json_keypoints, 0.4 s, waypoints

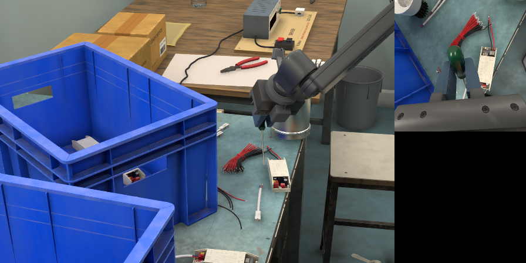R 562 198 150, 41 -41 -81, -84 -52 -17, 17. Camera 343 1440 767, 25 -85 -46, -96 -27 -2
{"arm": {"points": [512.6, 247.8, 246.9, 578.1, 208.1, 152.7, 546.6, 188.7, 146.4]}}

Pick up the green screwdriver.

{"arm": {"points": [472.1, 283.9, 232.7, 547.4, 224.7, 159.7, 532.3, 211.8, 157.3]}}
